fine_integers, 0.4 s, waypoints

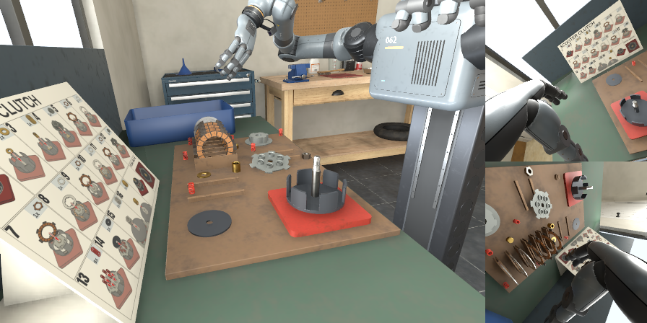R 560 -260 270, 64 -44 -63, 25 90 -37, 96, tips 17 -13 122, 29 106 123, 6 107 125, -18 107 121. L 511 326 331, 0 0 -100, -100 0 0, 96, tips 17 13 122, 29 -106 123, 6 -107 125, -18 -107 121. Base. Camera 849 541 310, -35 -86 -38, -92 40 -6
56042,-25990,27014,1210,23176,-5710,9600,1692,-1275,12193,2906,10600,12348,560,10702,12461,-1797,10683,12107,51089,32578,33085,22192,-22200,-6,9600,1692,1270,12194,2906,-10600,12348,560,-10692,12459,-1799,-10702,12099,0,0,0

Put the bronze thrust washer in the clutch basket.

51513,-26822,23615,3730,27466,-3150,9600,1682,-1267,12195,2905,10593,12350,560,10697,12462,-1797,10676,12109,51074,32577,33094,22200,-22202,-11,9600,1692,1270,12194,2906,-10600,12348,560,-10692,12459,-1799,-10701,12099,2,-1,2
